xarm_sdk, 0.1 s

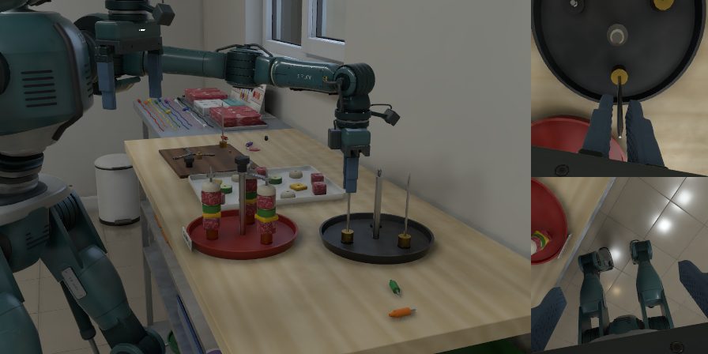R 346 -69 333, 0 0 -100, 0 -100 0, 110. L 627 238 131, 1 0 -100, 51 -86 0, 14. Base. Camera 967 -852 499, -42 86 -30, 90 44 0
right.set_servo_cartesian([345.9, -69.3, 333.2, -180.0, 0.1, 0.0])
right.set_gripper_position(850)
left.set_servo_cartesian([627.0, 237.8, 131.1, 179.9, -0.4, 30.5])
left.set_gripper_position(110)
base.move(0.0, 0.0, 0.0)

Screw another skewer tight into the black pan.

right.set_servo_cartesian([345.7, -69.1, 333.2, -180.0, 0.1, 0.0])
left.set_servo_cartesian([627.1, 237.7, 131.1, 179.9, -0.4, 58.0])
